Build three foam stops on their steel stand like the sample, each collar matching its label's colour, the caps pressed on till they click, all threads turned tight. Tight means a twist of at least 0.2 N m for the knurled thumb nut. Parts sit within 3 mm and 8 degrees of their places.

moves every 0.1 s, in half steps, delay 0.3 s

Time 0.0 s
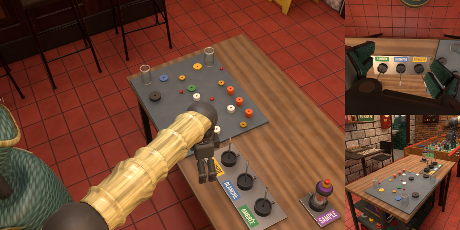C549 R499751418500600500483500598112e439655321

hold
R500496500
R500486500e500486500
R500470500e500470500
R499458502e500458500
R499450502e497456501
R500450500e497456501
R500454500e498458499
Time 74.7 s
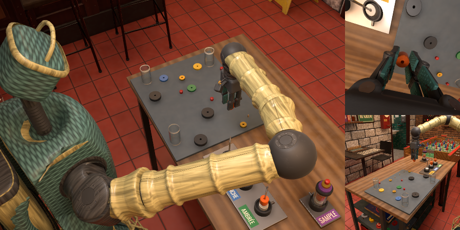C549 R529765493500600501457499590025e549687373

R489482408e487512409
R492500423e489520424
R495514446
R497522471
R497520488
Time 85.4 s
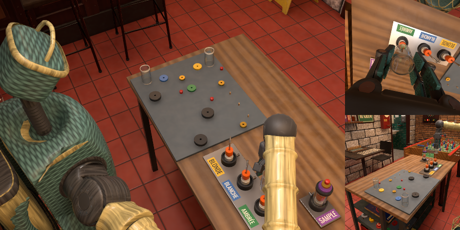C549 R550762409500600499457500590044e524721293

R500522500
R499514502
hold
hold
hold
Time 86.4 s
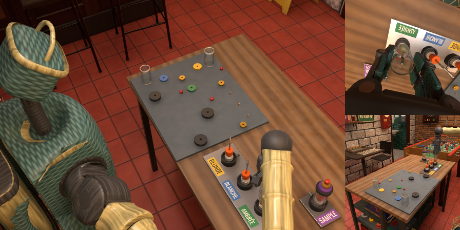C549 R550776409500600500457500590044e524724292

R497528501
R498520499
R500516500
R499514502
R497512501
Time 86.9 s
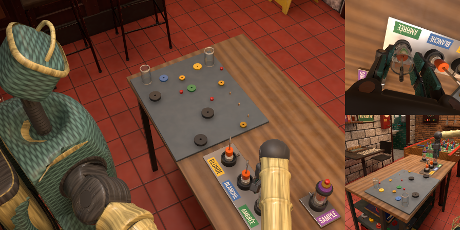C549 R550786409500600500457500590044e524726292

R497508501
hold
hold
R500506500500500500516
hold
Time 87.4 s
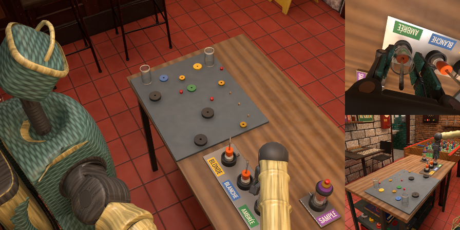C549 R550788409500600500457500590044e524726292

hold
hold
hold
hold
hold
R499478502
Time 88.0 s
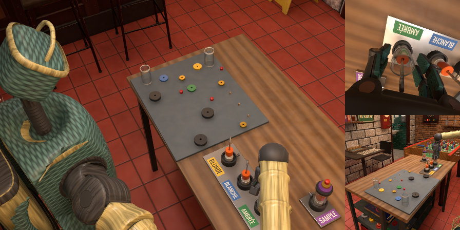C549 R550789409500600500457500590060e524726292

R497452501
R497424501
R499408502500500500503
R498410510499500502503
R495424522
R489452552e533460545
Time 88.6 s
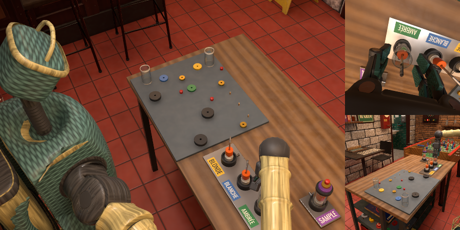C549 R550777409501600500457500590060e523724292

R485476581
R481494601
R479496609
R477498610
R478500608
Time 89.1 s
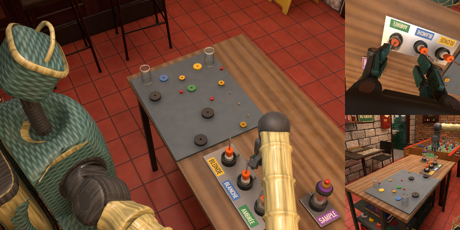C549 R547763425500600499457501590063e533711306

R480500609e538454603
R478500612e536460609
R479502611e529462610
R479502611e523466608
R477504610e519472608
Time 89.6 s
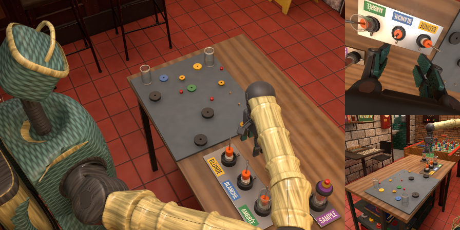C549 R542763452500600499457501590063e545695336

R479508611e515478611
R479512609e511484611
R479514609e506486607
R479514609e503494610
R479516609e498498610
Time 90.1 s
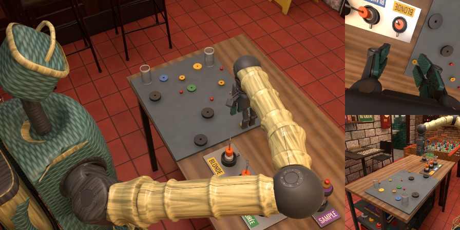C549 R536765485500600499457501590063e549688368

R480516607e494500606
R479516609e489502606
R479514609e485506607
R479514609503500499500e481508605
R479514609e477512603
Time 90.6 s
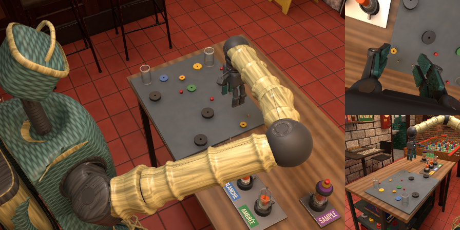C549 R531768511500600499457501590063e548687399

R479516609e474516602
R482516608e470520600
R481516610e466524601
R481514610e459522600
R479514609e454526602
